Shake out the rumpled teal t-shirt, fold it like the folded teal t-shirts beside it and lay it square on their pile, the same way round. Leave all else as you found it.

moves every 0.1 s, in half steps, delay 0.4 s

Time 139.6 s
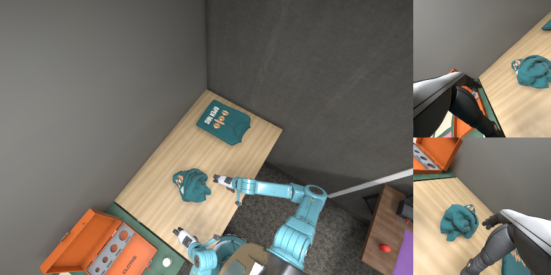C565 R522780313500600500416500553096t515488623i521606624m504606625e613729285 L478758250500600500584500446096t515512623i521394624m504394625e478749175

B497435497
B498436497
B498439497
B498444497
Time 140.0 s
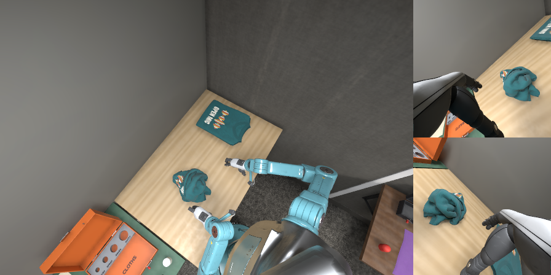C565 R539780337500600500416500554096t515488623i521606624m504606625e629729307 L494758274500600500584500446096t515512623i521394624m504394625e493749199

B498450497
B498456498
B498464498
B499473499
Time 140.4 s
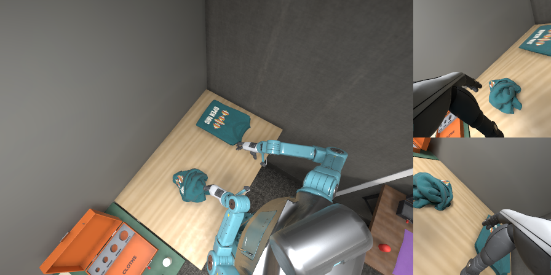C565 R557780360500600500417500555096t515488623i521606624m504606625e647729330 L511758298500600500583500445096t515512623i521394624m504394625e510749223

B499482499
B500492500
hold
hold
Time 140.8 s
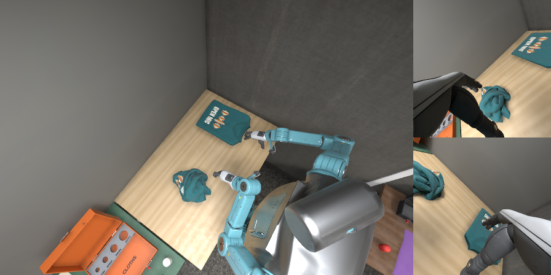C565 R569780376500600500417500556096t515488623i521606624m504606625e659729346 L523758314500600500583500444096t515512623i521394624m504394625e522749240

hold
hold
R477514479500494500500t500501500i500499500m500499500 L481522479500504500500t500499500i500501500m500501500e466504466
R448528454500490500500t500506501i500494501m500493500 L460546454500508500500t500494501i500506501m500507500e447510427
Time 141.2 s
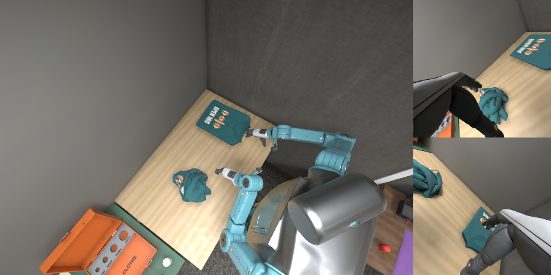C565 R570780378500600500417500556096t515488623i521606624m504606625e662729350 L525758316500600500583500444096t515512623i521394624m504394625e525749244

R435532443500488500500t500511501i500489501m500488500 L447556441500510500500t500488501i500511501m500512500e454516410
R437532443500486500500t500515501i500486501m500488500 L449556444500512500500t500485501i500514501m500512500e466514406
R441532443500486500500t500513500i500488500m500488500 L454556446500512500500t500487500i500512500m500512500e482514407
R440532445500488502500t500504500i500498500m500498500 L454554448500510500500t500496500i500502500m500502500e488508407
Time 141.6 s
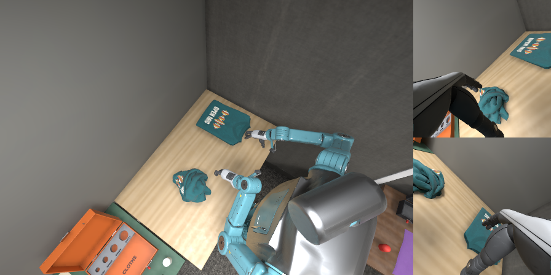C565 R567782375500600500415500553096t515489623i521604625m504606625e661731350 L522761313500600500582500443096t515511623i521396625m504394625e522749241

R437532443500488502500t501518500i500489500m500493500 L450556446500510500500t500482500i500511500m500507500
R437532443500488500500t500503500i500497500m500496500 L450556446500510500500t500497500i500503500m500504500
R438532445500488500500t500511500i500494500 L450556446500510500500t500488500i500507500
R440532445500486500500t499495500i500502500m500498500 L452556446500510500500t500505500i500498500m500502500
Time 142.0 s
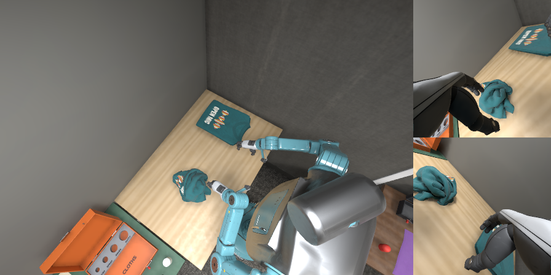C565 R554789363500600500411500545070t515505624i521589626m504591625e650741348 L512773301500600500577500436070t515495624i521411626m504410625e514753221

R440534445500486500500 L452554446500510500500m500501500
R438532445500488502500 L450554446500510500500
R438532445498488502500 L450556446500510500500
R438532445498486500500 L452556446500510500500
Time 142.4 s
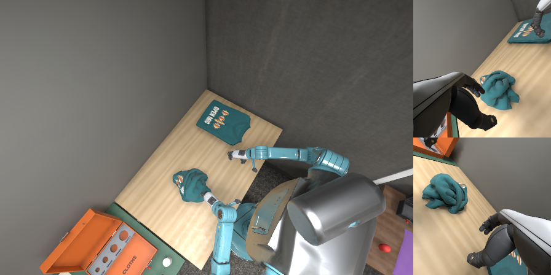C565 R541796351500600500407500537056t515514625i521584626m504587625e637750342 L501785289500600500572500430055t515485625i521417626m504414625e511751202

R440532445500486500500 L450554446500510500500
R444530447500488502500 L454550450500510500500e484468459
R466520466 L471532469
R486506489 L490510490500502500500
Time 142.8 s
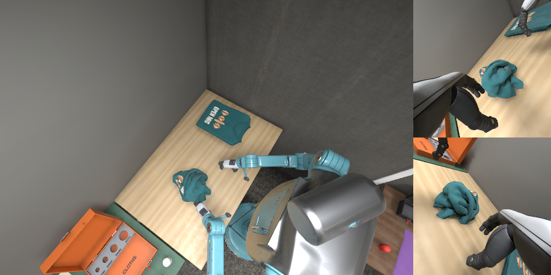C565 R527803339500600500404500528062t515509625i521585626m504586625e625756337 L491797278500600500566500425061t515491625i521415626m504414625e509746187

R500500500500500500500 L502500500
hold
R500500500
Re499492526
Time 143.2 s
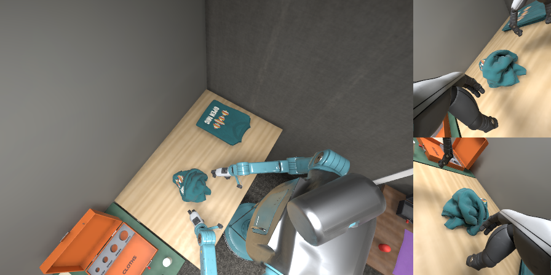C565 R518808330500600500402500521062t515509625i521585626m504586625e615758331 L483806269500600500562500421062t515491625i521415626m504414625e506740179

Re496484552 L500500500
Re493478560
Re489474558
Rt500499500i500501500e485472555
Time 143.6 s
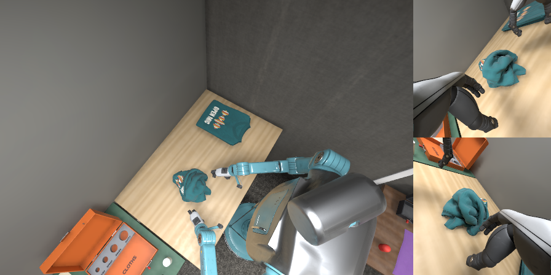C565 R518808330500600500402500521062t515509625i521585626m504586625e614758331 L483806269500600500562500421062t515491625i521415626m504414625e506740179

R496506496500490500500t500503500i500496500m500495500e484476545
R489514487498476500500i500497500e481482529
R485518483498468500500i500497500m500495500e477486519
R483518481500466500500t500503500i500496500m500496500e473486517
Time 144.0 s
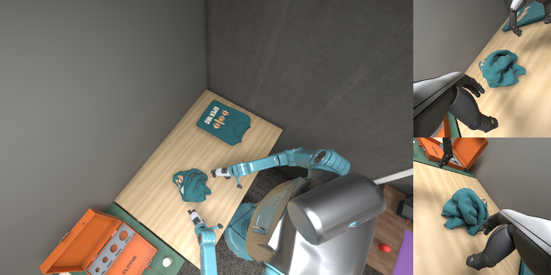C565 R518808330500600500402500521062t515509625i521585626m504586625e613754343 L483806269500600500562500421062t515491625i521415626m504414625e506740179

R483520481500464500500t500504500i500496500
R483520481500464500500i500496500
R483520481500464500500t500500499i500499500m500499500
R483520481498466500500t501507499i500494499m500497499
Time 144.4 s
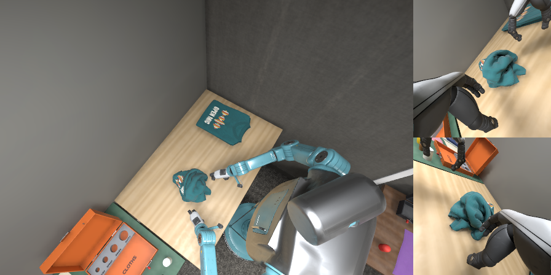C565 R516811327500600500400500504055t515511625i521582626m504580625e608750350 L483806269500600500562500421062t515491625i521415626m504414625e506740179

R483520481498466500500t500502500i500499500m500499500
R483520481500466500500t500501500
R483518481500464500500m500501500
R483520481500464500500m500501500
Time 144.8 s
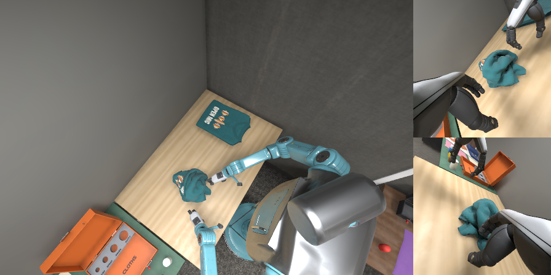C565 R512816323500600500403500477049t515514624i521578626m504578625e601746353 L483806269500600500562500421062t515491625i521415626m504414625e506740179

R483520481500466500500
R483520483500466500500
R483518483500464500500
R483518481500464500500
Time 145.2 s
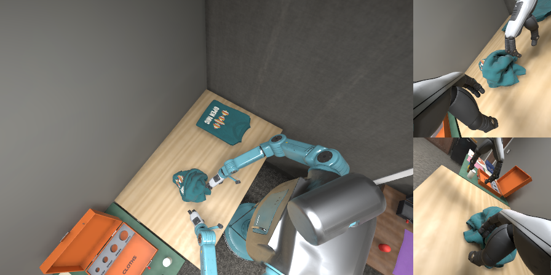C565 R508820319500600500412500453046t515516624i521577626m504577625e591743354 L483806269500600500562500421062t515491625i521415626m504414625e506740179

R487522483498474500500
R488528491498488502500
R490530496
R490530498
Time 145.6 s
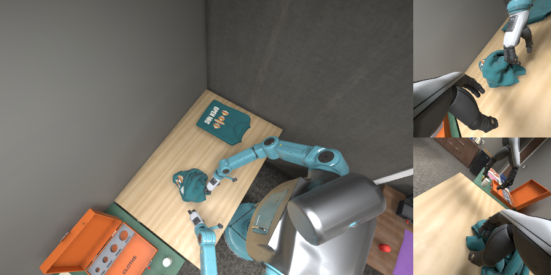C565 R505824315500600500427501432046t515516624i521577626m504578625e581740350 L483806269500600500562500421062t515491625i521415626m504414625e506740179

R490532498502500500500
R490532500
R490526502
R496522500e447478431
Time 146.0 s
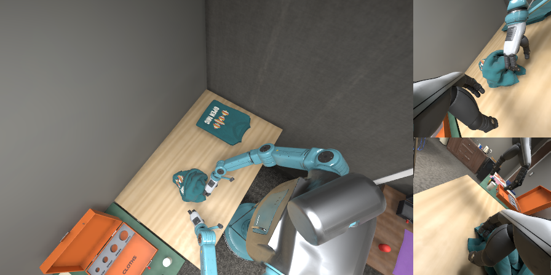C565 R502830313500600499433499426046t515516624i521577626m504578625e575742341 L483806269500600500562500421062t515491625i521415626m504414625e506740179

R504514498e458478448
Re481488475
R502502500
hold
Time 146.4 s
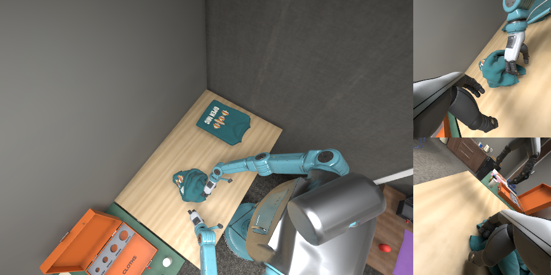C565 R500836313500600499433499426046t515516624i521577626m504578625e568742329 L483806269500600500562500421062t515491625i521415626m504414625e506740179

hold
hold
hold
hold
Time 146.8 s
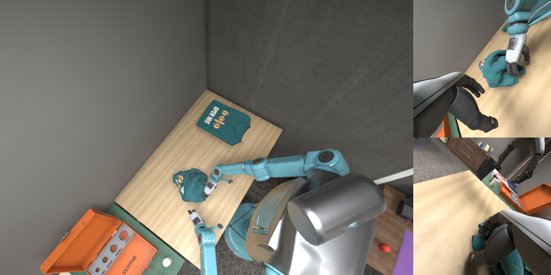C565 R501837313499600500433500426046t515516624i521577626m504578625e563739322 L483806269500600500562500421062t515491625i521415626m504414625e506740179

Re494498496
Re487492487
Re481488483
Re487494487
R500502500e494500494
Re498502498
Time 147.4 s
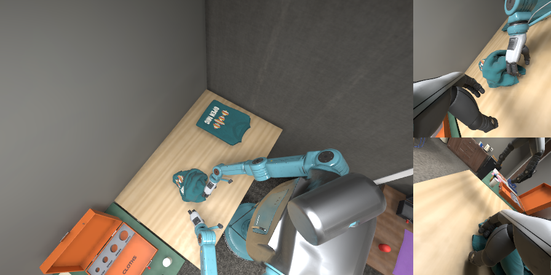C565 R501838313500600500433500426046t515516624i521577626m504578625e562739322 L483806269500600500562500421062t515491625i521415626m504414625e506740179

hold
hold
hold
R498502502
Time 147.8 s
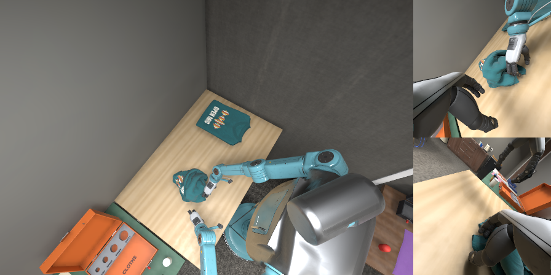C565 R501838313500600500433500426046t515516624i521577626m504578625e560737319 L483806269500600500562500421062t515491625i521415626m504414625e506741179

R500504500e530524535
Re527520529
hold
hold
hold
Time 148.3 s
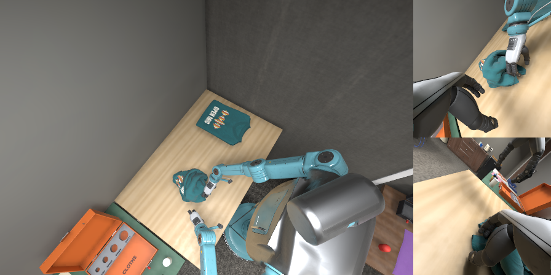C565 R500838313499600500433500426046t515516624i521577626m504578625e561738320 L483806269500600500562500421062t515491625i521415626m504414625e506741179

hold
Re502504500
R500506498e504514500 L500508502e526528499
R500516496e508524498 L500516500e550552502
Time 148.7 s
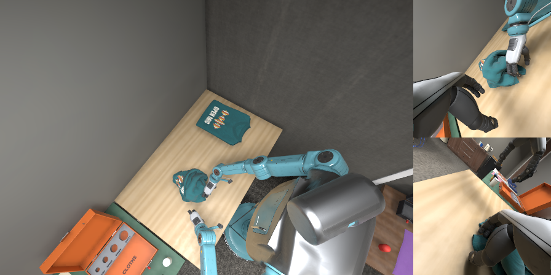C565 R500838313500600500433500426046t515516624i521577626m504578625e564741324 L483806269500600500562500421062t515491625i521415626m504414625e506741179

R500516500e508528496 L502516498e558556503
Re504516494 Le546540506
R502504502500500498500e502506496
Re498500498
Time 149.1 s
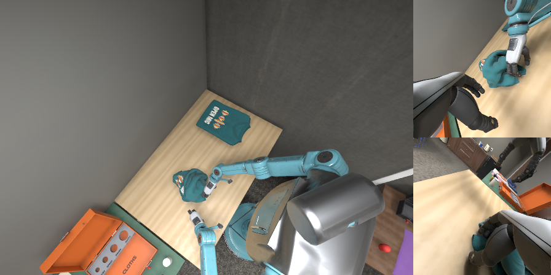C565 R501839313500600500433500426046t515516624i521577626m504578625e565743324 L483807269500600500562500421062t515491625i521415626m504414625e511746179

L498502500
hold
Ri500501499
Rt500505500i500494499m500496500
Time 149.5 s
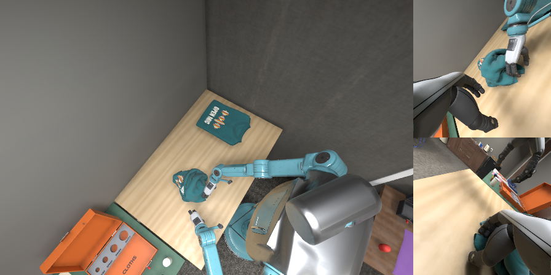C565 R500840313499600499433499426046t515516624i521577626m504577625e566745323 L483808269500600500562500421062t515491625i521415626m504414625e517751180

Ri500495500
hold
Rt500504500i500496500m500496500
Rt500504500i500495500m500496501
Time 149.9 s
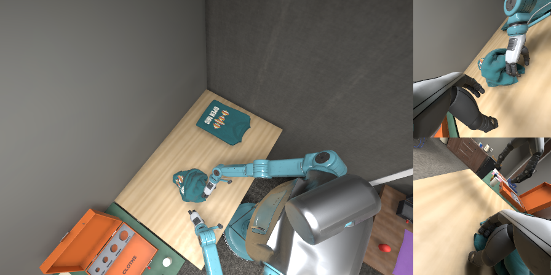C565 R500840313500600499433499426046t515516624i521577625m504577625e566745323 L483808269500600500562500421062t515491625i521415626m504414625e517751180

Rt500504500i500495500
Rt500505500i500495500m500496500
R504504502t500504500i500495500m500495500
Rt500504500i500495500
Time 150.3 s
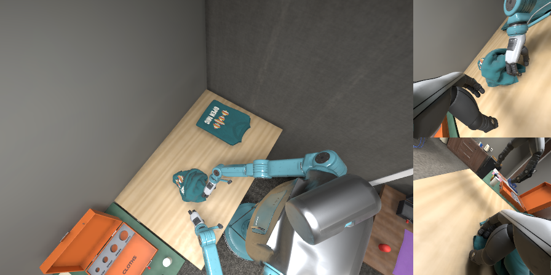C565 R500840313500600500433500426038t515519624i521571625m504573625e566745323 L483808269500600500562500421062t515491625i521415626m504414625e517751180

Rt500505500i500495500m500496500
Rt500505500i500495500m500496500
Rt500506500i500495500m500496500
Rt499506500i500495500m500496500
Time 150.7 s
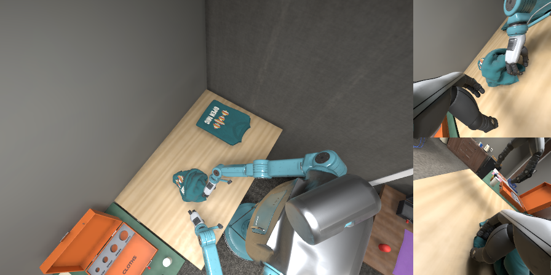C565 R500840313500600499433499426028t516524624i521564625m504569625e566745323 L483808269500600500562500421062t515491625i521415626m504414625e517751180

Rt499507499i500494500m500496500
Rt499507499i500494500m500496500
Rt500507499i500494499m500495500
Rt500505500i500494499
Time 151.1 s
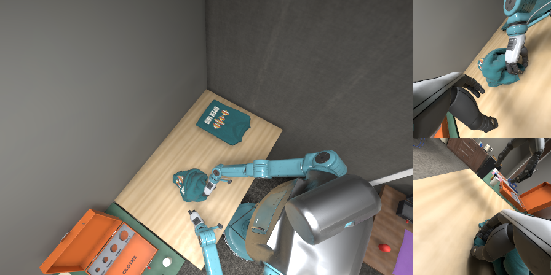C565 R500840313500600500433500426020t516527625i521558626m504565625e566745323 L483808269500600500562500421062t515491625i521415626m504414625e517751180

Rt500504500i500495499m500496500
Rt500505500i500495499m500496500
Rt500506500m500495500
Rt500507499m500495500
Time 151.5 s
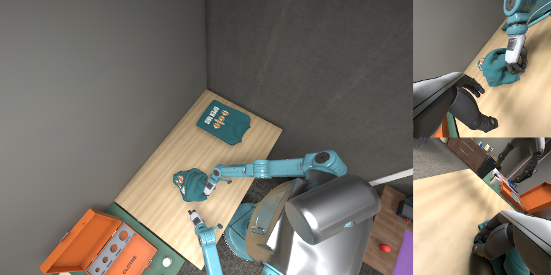C565 R500840313500600500433500426008t515533624i521552625m504560625e566745323 L483808269500600500562500421062t515491625i521415626m504414625e517751180

Rt500503499i499498499m500495500
Rm500495500
Rm500495500
Rm500494500
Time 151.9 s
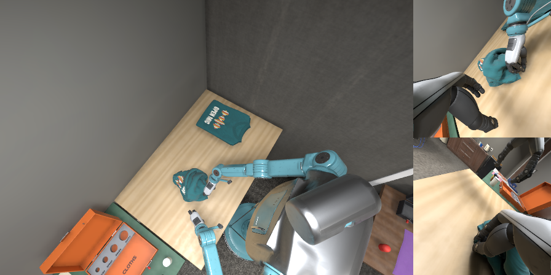C565 R500840313500600500433500426003t515535626i522550626m504556625e566745323 L483808269500600500562500421062t515491625i521415626m504414625e517751180

Rt501511497i500496498m500498498
Rt503527490i498485494m500494496
Rt505541480i497476487m501489493
Rt506545475i496473484m501486492
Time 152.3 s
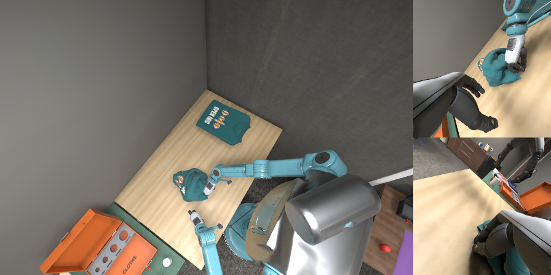C565 R500840312500600500433500426002t515533625i521549625m504551626e566745323 L483808269500600500562500421062t515491625i521415626m504414625e517751180

hold
hold
Ri496473484
hold
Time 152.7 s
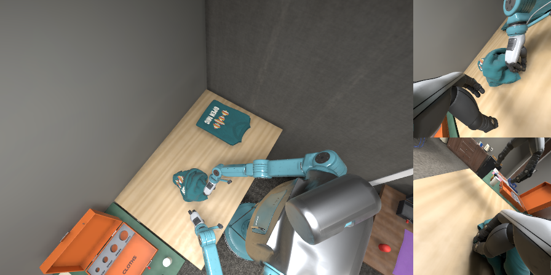C565 R500840313500600500433500426000t515534625i522548625m507551625e566745323 L483808269500600500562500421062t515491625i521415626m504414625e517751180

hold
R502494506500502500500 L498496498502502500500
R500480506500504500500t506544476 L496490494504504502500
R500466502500504500500e557534523 L494484492504506502500
R500460500500504500500e547522530 L494484490504506502500
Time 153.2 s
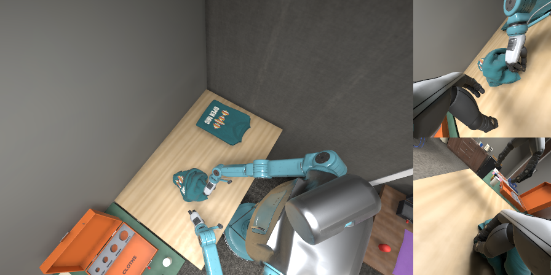C565 R500840313500600500433500426000t515535625i521548625m504551625e566745323 L483808269500600500562500421062t515491625i521415626m504414625e517751180

R500462500500504500500e537514530 L493484488504506504500
R500462502500506500500e531510523 L493484488506506504500
R500460504500506500500 L492484490506506502500
R498460504500506500500 L492482490506506502500
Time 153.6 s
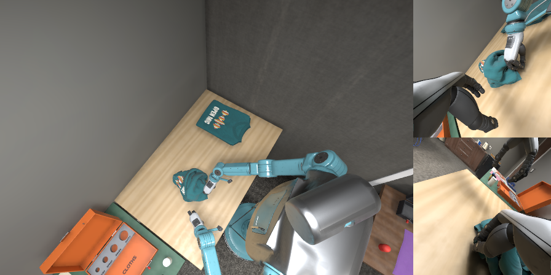C565 R500835314500600500431500428000t515535625i521548625m504552625e574751326 L482806268499600502559503419062t515491625i521415626m504414625e516749178

R496452506500506502500 L491480486506506504500
R492432508496508506500 L489474479512506507500
R489416512494512510500 L487468473516508507500
R489410512494512510500 L487466471518510507500
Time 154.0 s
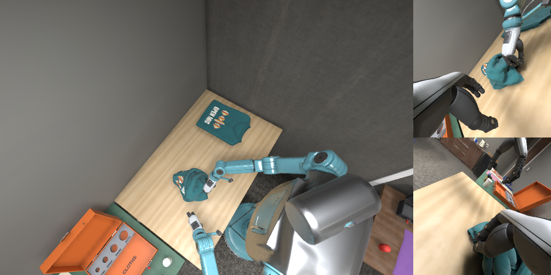C565 R500826314500600501428501431000t515535625i521548625m504552625e582754332 L480802265496600507555508417062t515491625i521415626m504414625e514745172

R490408510494512510500 L485466473518510507500
R487408511494512510500e514490537 L485468475518508507500
R487410511494510510500e510486539 L485468475518508507500
R487410511494510510500e505488528 L487468473518508507500
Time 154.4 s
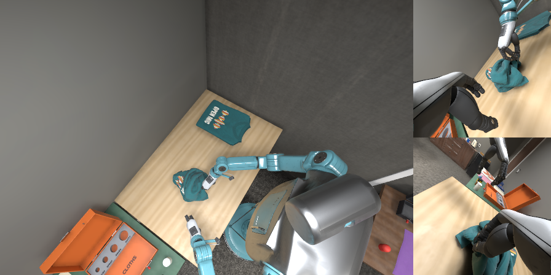C565 R498812316495600498423495436000t514535625i521548625m504552625e587755335 L478796261492599515550517415062t515491625i521415626m504414625e513739166

R488410509494512510500 L485466473518510507500
R489410512494512510500 L485466473518510507500
R489412512495510512500 L485468473516508507500
R487412511495512512500 L485468473516508507500
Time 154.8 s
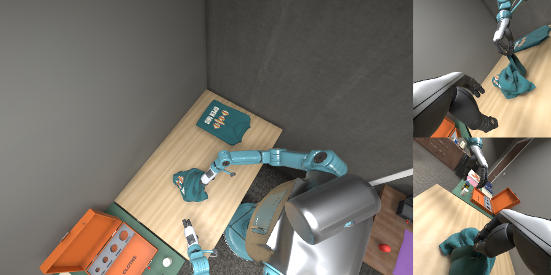C565 R495792318488599494419487443000t514535625i521548625m504552625e590753342 L475789256488595529543531415062t515491625i521415626m504414625e512729157

R488410509494512510500 L485468473518508507500
R488410509494510510500 L485468473518508507500
R489410512494510510500 L485468475518510507500
R489410512494512510500 L485466475518510509500
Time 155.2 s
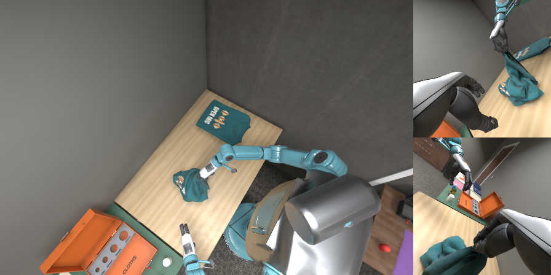C565 R493773320479597492416478451000t514535625i521548625m504552625e590751346 L472781251486590541536544417062t515491625i521415626m504414625e511719151

R487410511493512512500 L485466475518508509500
R490410510496512510500 L485468473518508507500
R490410510496512510500t507544476 L485468473516510507500
R488410509493510512500e468478501 L485468475516510507500
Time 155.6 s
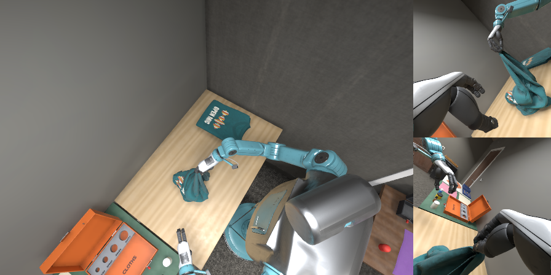C565 R490753323471595489414469459000t514535625i521548625m504552625e587748348 L469774246485583554527556422062t515491625i521415626m504414625e510711148

R490428510494508510500 L489474479514506507500
R496462504
R500490500500502500500 L498498498502502500500
hold
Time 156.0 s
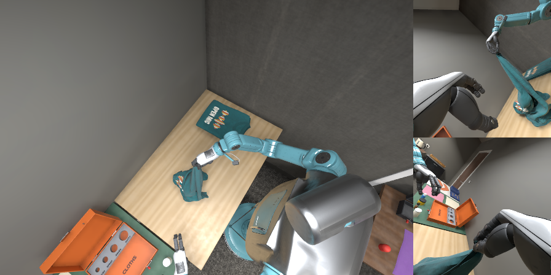C565 R487734325463592488413461468000t514535625i521548625m504552625e581744350 L465766241484574565519567428062t515491625i521415626m504414625e509704147

L500500500500500500500
hold
hold
hold
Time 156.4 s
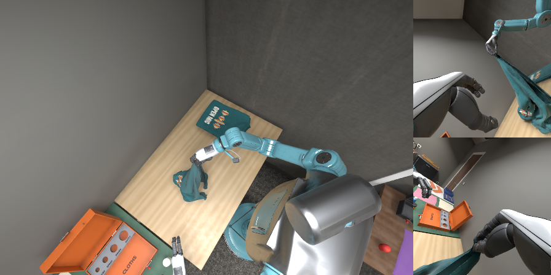C565 R486726326460591487414458472000t514535625i521548625m504552626e577741350 L464764239485571569516571431062t515491625i521415626m504414625e508702147

hold
hold
hold
hold
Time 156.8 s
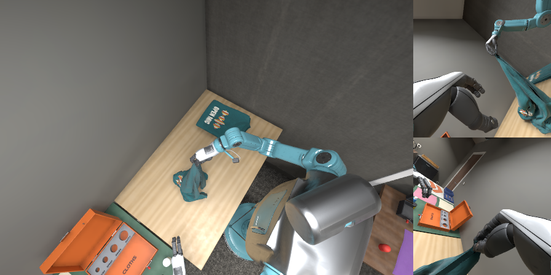C565 R486726325460591487414458472000t514535625i521548625m504552626e577741350 L464764239484571569516571431062t515491625i521415626m504414625e508702147

hold
hold
hold
R500464498500500506500e495478522 L498496498502500500500
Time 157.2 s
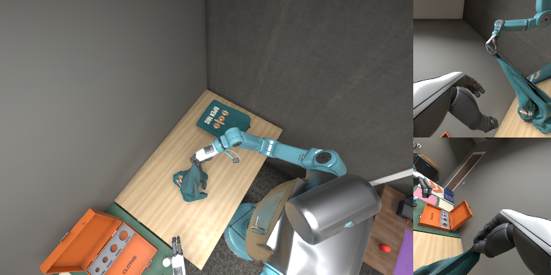C565 R486726325460591487414458472000t514535625i521548625m504552626e577741350 L464764239484571569516571431062t515491625i521415626m504414625e508702147

R500428498498502510500e485462531 L498490498504500500500
R498410498497502512500 L498488496504500500500
R498412496495502512500 L498488496504500502500
R500412496495502512500 L498490496504500502500
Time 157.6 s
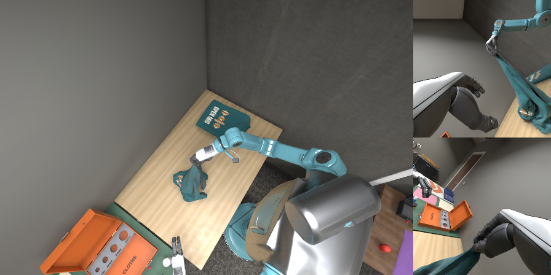C565 R486726325460591487414458472000t514535625i521548625m504552626e577741350 L464764239484571569516571431062t515491625i521415626m504414625e508702147

R500412496497502512500e475452519 L498490496504500500500
R500412496497502512500e481444527 L498488496504500500500
R500414496497502512500 L498488496504500500500
R498414496497502512500 L498488496504500500500
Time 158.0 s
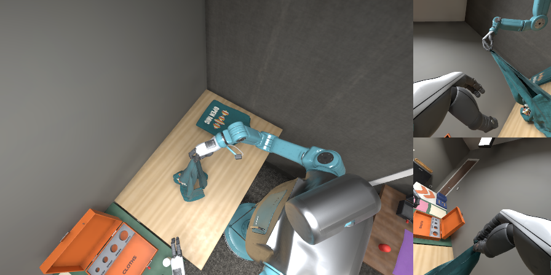C565 R486707325452587486417450474000t514535625i521548625m504552626e573733355 L464761238484569571515573433062t515491625i521415626m504414625e508701147

R498414496497502512500e479446513 L498490496504500502500
R498414496495502512500e487438521 L498490496504500502500
R500414498495502512500 L498488498504500500500e512508495
R500414498497502512500m502485491 L498488498504500500500e514512495
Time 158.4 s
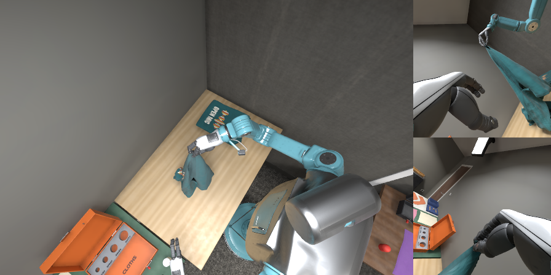C565 R485688324445582485421443476000t514535625i521548625m504552626e567722359 L463759237484566573515575435062t515491625i521415626m504414625e509701146

R500412496497500512500e488440507 L498488496e514512495
R498414494497500512500e493434512 L498490494504500502500e512510495
R500414498497502512500i496473484e492438506 L498490496e512508497
R500414498495502512500e492440500 L498488498504500500500
